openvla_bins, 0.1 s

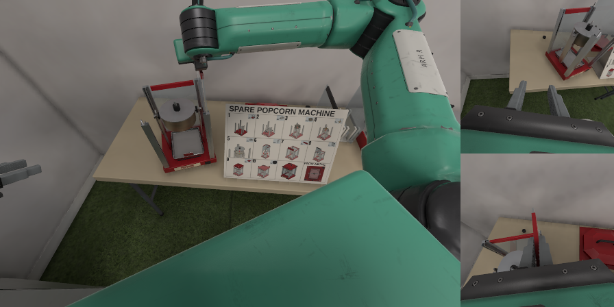R -101 -288 554, -20 -26 94, 97 -20 15, 8. L -508 34 453, 26 -29 92, 95 26 -18, 40. Base. Head -24 54. Camera 677, 0 -59 -81

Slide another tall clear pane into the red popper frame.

128 136 140 128 128 128 0 128 128 128 128 128 128 92 128 128 128 128 128
